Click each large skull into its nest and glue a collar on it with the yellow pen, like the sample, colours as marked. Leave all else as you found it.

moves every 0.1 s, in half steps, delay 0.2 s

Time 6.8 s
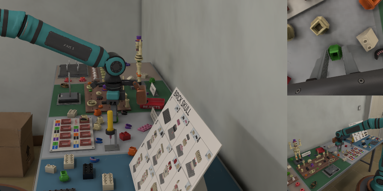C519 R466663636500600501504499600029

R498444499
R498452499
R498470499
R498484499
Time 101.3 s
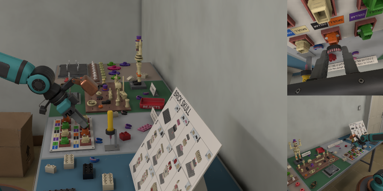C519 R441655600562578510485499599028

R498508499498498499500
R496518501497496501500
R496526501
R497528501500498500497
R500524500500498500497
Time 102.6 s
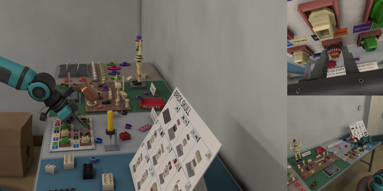C519 R441662600562578510483500599040

R499496502
R499480502
R501460504500502500500
R509438518503504505500
R519426539503506509500
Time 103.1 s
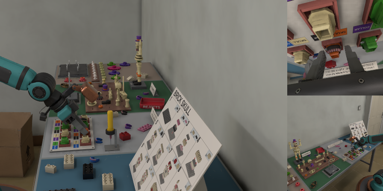C519 R441661601562578510483500599040

R537426570505510518500
R551432600507514523500
R565450621510518528500
R570464633510520528500
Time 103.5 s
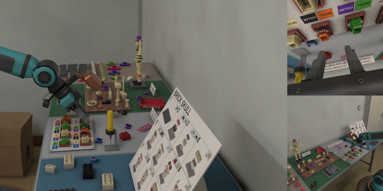C519 R445649608557582509487497599040

R570478639510520528500
R569482641510520528500
R569484641508520528500
R570482639508520528500
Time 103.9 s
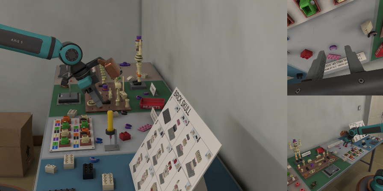C519 R457643631543590508500491600040

R568482639506522527500
R568482639506522529500
R568484639506522529500
R570486639506522529500
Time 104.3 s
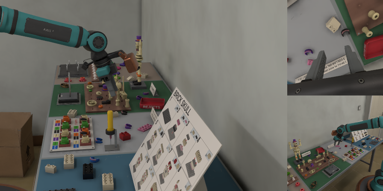C519 R469640655528596506515489598040

R568494639504522528500
R566504638502522528500
R559528632502522528500
R552550623502522526500
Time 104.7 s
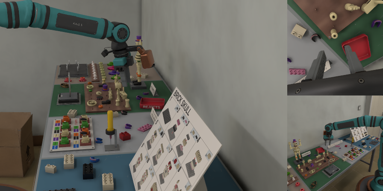C519 R480638680512599506530491595040

R543574610502522526500
R533584596501520523500
R523576574500516519500
R515556553500512513500
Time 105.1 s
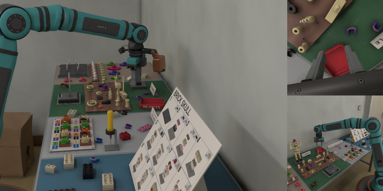C519 R489648701497600505543497590040

R508530528
hold
hold
hold
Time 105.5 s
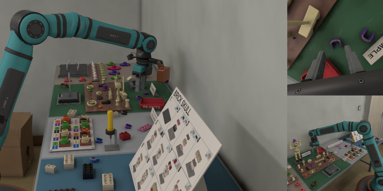C519 R492657710489599505550501587040

hold
hold
hold
R497496495
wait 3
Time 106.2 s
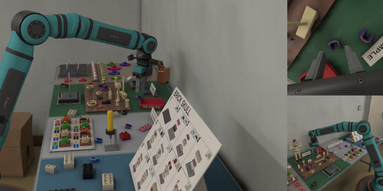C519 R492658710490599505550501587040

hold
R498510499
R496524501
R493536502
R493538502502498501500
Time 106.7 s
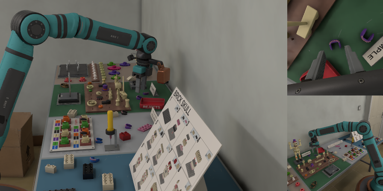C519 R492659710490599505550500587040

R494534500
R494528500
R496516499
R498506499
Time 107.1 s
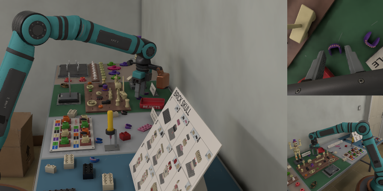C519 R491666710489599506549500587040

hold
hold
hold
R498496499500500500497
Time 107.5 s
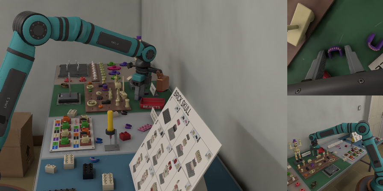C519 R491667711489599506549500587040

R498496499500500500497
R498496499500500500497
hold
R499496497501500498497
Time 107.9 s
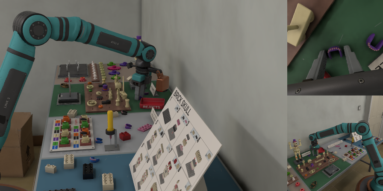C519 R491667711489599506549500587034

hold
R499496497500500500497
hold
R498498499500500500497
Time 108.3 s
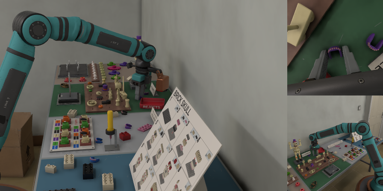C519 R491667711490599506549500587029

hold
R498494499500500500497
R499478497500500500497
R497454495500500500497
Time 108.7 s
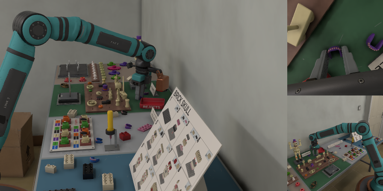C519 R491667711489599506549500587028

R493420483500498500497
R489396469501496498497
R481386440500488500497
R476392411500482500497
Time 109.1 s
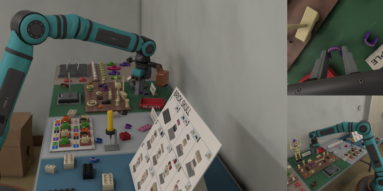C519 R490656709489599506548500588028

R469424377500476500497
R465458359500474500497
R457484348500472500497
R452494347500470500497
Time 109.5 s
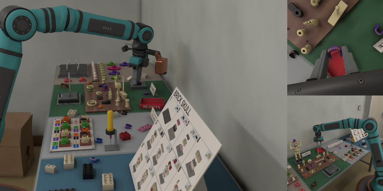C519 R486642690489599505537500593028

R441498347498470499497
R433498351498472499497
R420498360498472499497
R410498367500472500497
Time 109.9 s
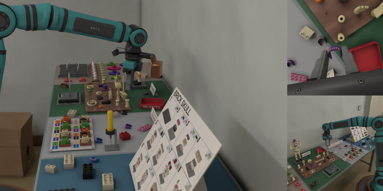C519 R477642664488599503520500598028

R396500377500470500497
R387504387500470500500
R385522393498472499500
R391542394498472499500
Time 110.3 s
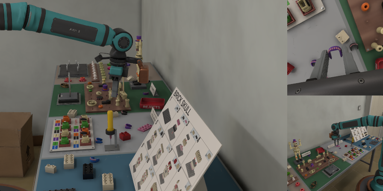C519 R461642642488599501503499600028

R402560398497476501500
R412564405499480502497
R432556424499488502497
R450540445500494500497
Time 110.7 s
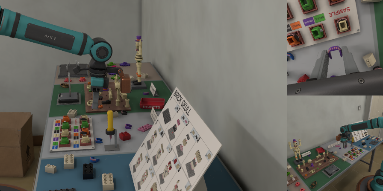C519 R443651624488599499488500599028

R472522468498498499497
R488508486498500499497
R495502496498500499497
R498498499500500500500
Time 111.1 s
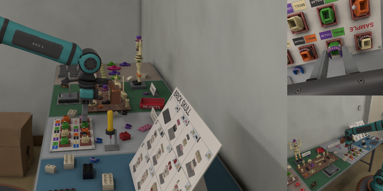C519 R437657617488599498485500599028

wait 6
R497498501
hold
hold
hold
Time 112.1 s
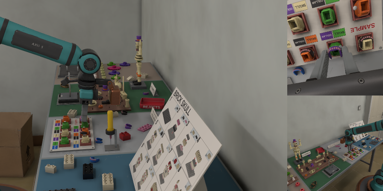C519 R437657617488599498485500599028

R498508499
R498518499
R498526499
R498528499
R498524499
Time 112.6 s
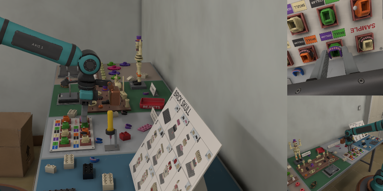C519 R437659617488599498485500599028

R498520499
R500512500
hold
hold
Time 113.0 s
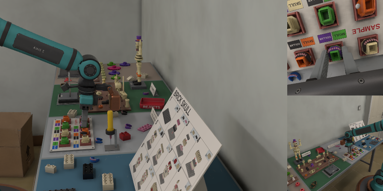C519 R437663617488599498485500599029

R500502500500500500510
R500502500500500500509
hold
hold
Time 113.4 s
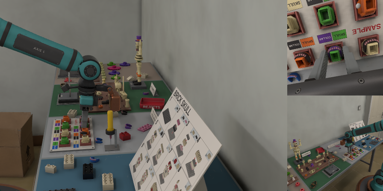C519 R437664617488599498485500599037

R497496501
R497480501
R501456504
R514424517
R532406537501498498500
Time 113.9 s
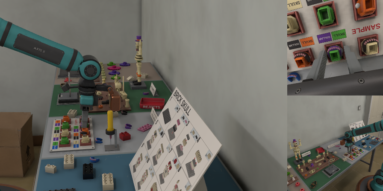C519 R437661618488599498485500599037

R557406564501494498500
R580422586501490496500
R598452602501488496500
R606476609501486496500
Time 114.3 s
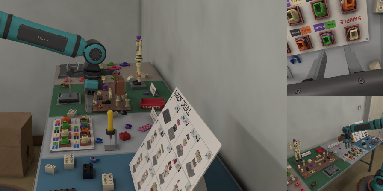C519 R445646627489599498482500598037

R606492615503484497500
R605498621504484495500
R599500625504484495500
R594500628504486495500
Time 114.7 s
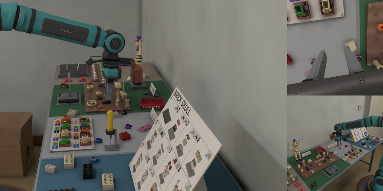C519 R464643646491600498473500596037

R587500632504486495500
R578498638504486495500
R568498643502484494500
R556500648502484494500
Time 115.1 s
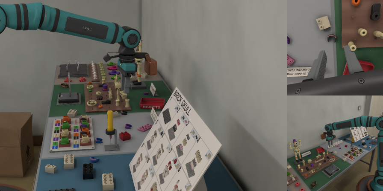C519 R479643669494600499465499594037

R547506651502484494500
R541514651504486495500
R539530649504486495500
R541546643503486497500
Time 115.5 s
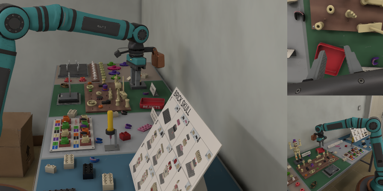C519 R488644695497600499456500590037

R544558633501488496500
R544560621501490496500
R535550597
R525536568
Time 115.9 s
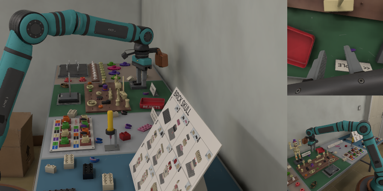C519 R496653719499600499450501586037

R513518538
hold
hold
hold
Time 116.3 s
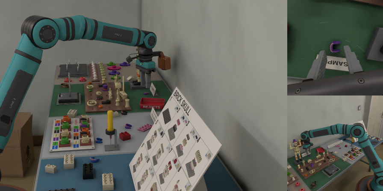C519 R499658728500600499449501586037

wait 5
R499510496
R499524496502500501500
R499536496
R499538497
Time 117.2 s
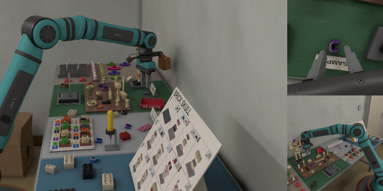C519 R499659728500600500449500586037

R496534499
R496528499
R498516499
R499508497
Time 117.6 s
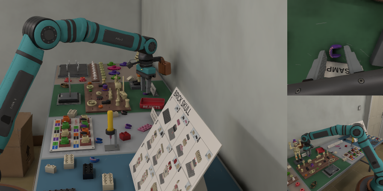C519 R499666728500600500449500586037

R499500497
hold
hold
R499496497500500500497
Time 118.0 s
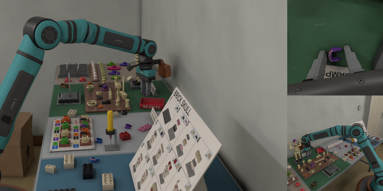C519 R499668728500600500449500586037

hold
R499496497500500500497
hold
R498496499500500500497
hold
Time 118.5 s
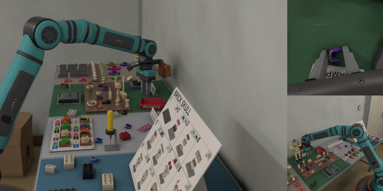C519 R499668728500600500449500586031

R498496499500500500497
hold
R498492493500500500497
R494484486500500500497
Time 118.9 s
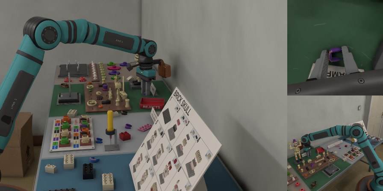C519 R499668728500600500449500586028

R491480470500500500497
R486484452500500500497
R483492440500500500497
R482498438500500500497
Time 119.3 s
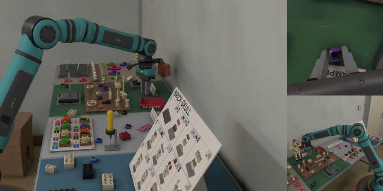C519 R498666724500600500449500586028

R485504449500500500497
R490512465500500500497
R495512482500500500497
R496508492500500500497
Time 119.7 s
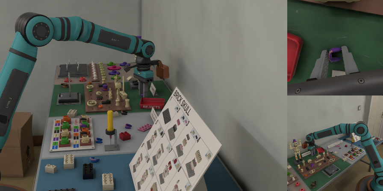C519 R496667715500600500449500586028

R499500497500500500497
R498498499
R498498499500500500497
R498498499501500498497
R498498499501500498497
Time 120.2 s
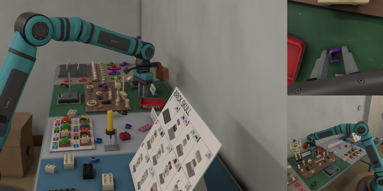C519 R495668714499600500449500586028

R498498499500500500497
R499498497502500501512
hold
hold
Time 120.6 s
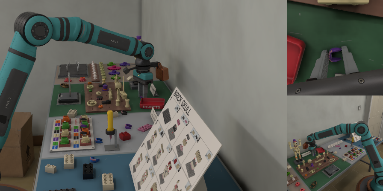C519 R495668714500600500449500586040

R499498497500500500500
R499488497
R499472497
R499446497500496500500
R499422497502488501500
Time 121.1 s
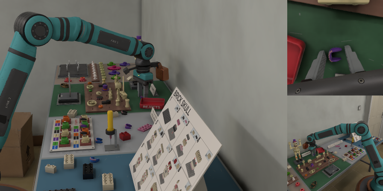C519 R495667714500600500449499586040

R499418496506472500500
R499432496510450501500
R501452496513434500500
R501466498515426500500
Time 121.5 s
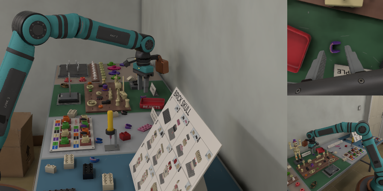C519 R496656714499600502440498580040

R501478496515424498500
R502490494516422497500
R502506492517422493500
R502518494517422493500
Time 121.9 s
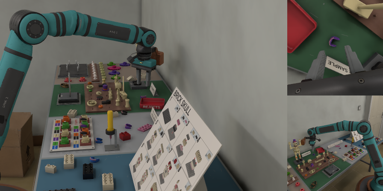C519 R496650713497599510412493547040

R499522497518426491500
R498522499518428491500
R498522499516438490500
R498522499513452493500
